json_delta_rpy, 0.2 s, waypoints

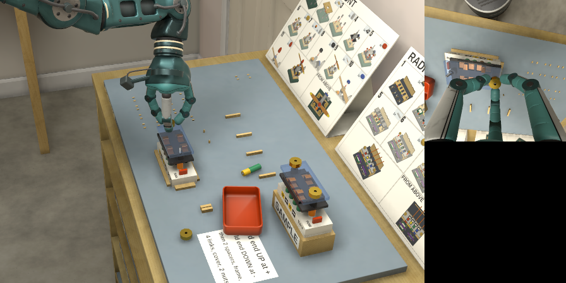R 547 -91 939, 0 0 -100, 73 69 0, 21, tips 0 -19 153, 17 10 153, -16 9 153. Base. Camera -174 -954 1737, 56 57 -61, 72 -69 2

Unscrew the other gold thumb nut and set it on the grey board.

{"arm": {"position": {"x": 0.3, "y": 0.2, "z": -2.1}, "rotation": {"roll": 0.4, "pitch": 0.1, "yaw": 9.0}, "grip": 0.01, "thumb": {"thumb_x": 0.0, "thumb_y": 14.5, "thumb_z": -8.0}, "index": {"index_x": -17.7, "index_y": -10.7, "index_z": -11.4}, "middle": {"middle_x": 17.9, "middle_y": -10.3, "middle_z": -11.5}}, "base": {"forward": -0.2, "left": 0.0, "turn_left": 0.0}}
